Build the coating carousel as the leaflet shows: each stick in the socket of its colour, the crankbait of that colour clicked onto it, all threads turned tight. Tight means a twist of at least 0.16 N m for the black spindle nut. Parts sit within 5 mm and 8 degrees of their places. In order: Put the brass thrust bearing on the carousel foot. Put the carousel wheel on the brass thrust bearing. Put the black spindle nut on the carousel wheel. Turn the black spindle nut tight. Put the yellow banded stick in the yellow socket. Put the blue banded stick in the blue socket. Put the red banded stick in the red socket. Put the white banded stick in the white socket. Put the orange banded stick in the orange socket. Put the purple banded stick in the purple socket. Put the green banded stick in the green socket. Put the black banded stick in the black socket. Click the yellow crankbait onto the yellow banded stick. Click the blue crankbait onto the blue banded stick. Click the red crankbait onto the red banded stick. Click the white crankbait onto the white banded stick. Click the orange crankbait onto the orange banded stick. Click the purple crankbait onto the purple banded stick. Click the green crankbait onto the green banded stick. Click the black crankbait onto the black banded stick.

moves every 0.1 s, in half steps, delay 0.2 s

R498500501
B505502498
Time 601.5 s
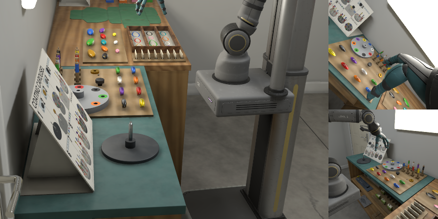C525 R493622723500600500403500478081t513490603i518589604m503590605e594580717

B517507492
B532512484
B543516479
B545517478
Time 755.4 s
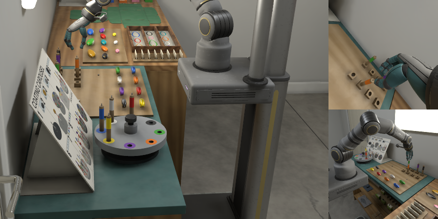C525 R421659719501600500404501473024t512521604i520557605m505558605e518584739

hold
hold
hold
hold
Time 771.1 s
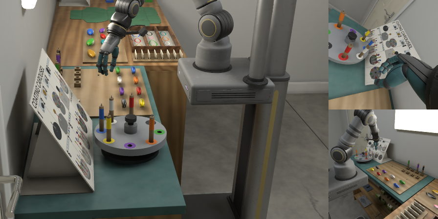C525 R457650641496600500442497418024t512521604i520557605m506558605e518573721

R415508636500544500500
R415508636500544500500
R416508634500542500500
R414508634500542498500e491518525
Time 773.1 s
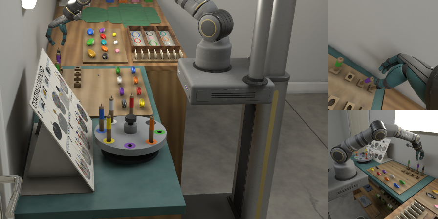C525 R400660730501600500400501505024t512521604i520557605m506558605e502594731

hold
hold
hold
hold
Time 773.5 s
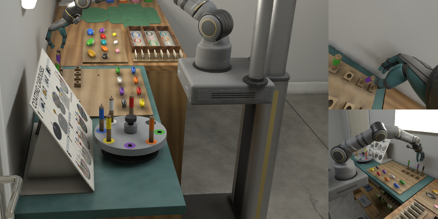C525 R400662730500600500400500505024t512521604i520557605m506558605e502595731

hold
hold
R500498498
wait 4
R500508498498500502500
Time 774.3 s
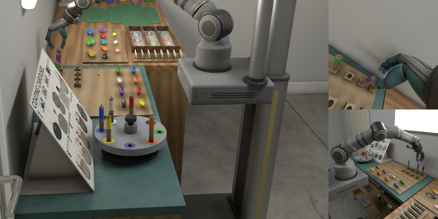C525 R400662730500600501400500505024t512521604i520557605m506558605e502595731

R500518498
R500532498e496514509
R500546500
R500562500
R500576500
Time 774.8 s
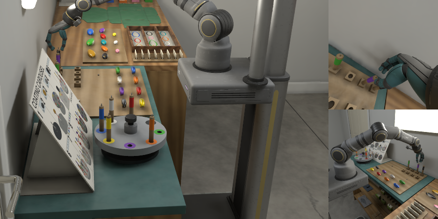C525 R400666730500600500400500505024t512521604i520557605m506558605e501596732

R500574500
R500562500
R500540498
hold
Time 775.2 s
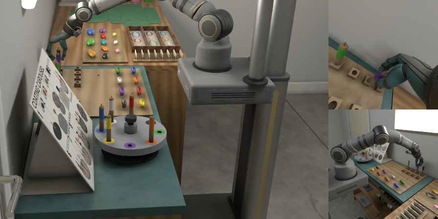C525 R400677730500600499400500505024t512521604i520557605m506558605e499601732

hold
Rt500503500i500497500m500497500
Rt500505500i500495500m500495500
hold
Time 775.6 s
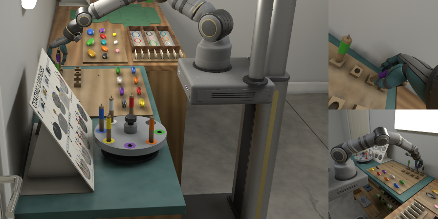C525 R400679730500600499400500505023t512521604i520557605m506557605e499602732

Rt500505500i500495500m500495500
Rt500504500i500495500m500495500
Rt500504500i500495500m500495500
Rt500505500i500495500m500495500
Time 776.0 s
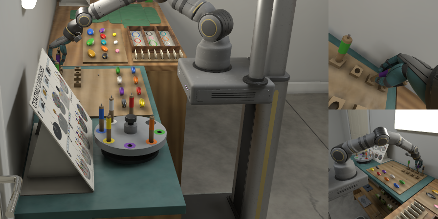C525 R400679730500600499400500505013t513526605i520552605m506552605e499602732

Rt500499500i500495500m499500500
Ri500494500
Rt500504499i500499500m499497499
Rt501509498i499499499m500495499
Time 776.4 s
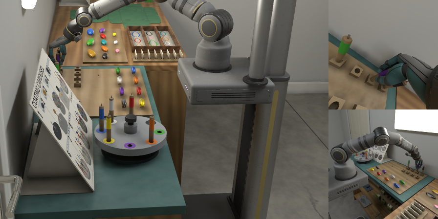C525 R400679730500600499400500505009t512526605i520546606m505550606e499602732

hold
hold
Rt500506499i500498499m500496498
hold
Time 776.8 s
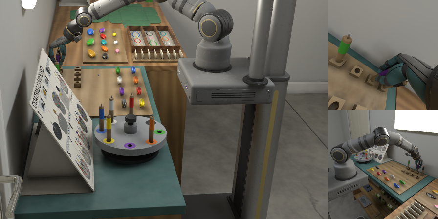C525 R400679730500600500400500505007t513529605i520547606m505549606e499602732

hold
R500484500
R500466500
R505444497500498500500
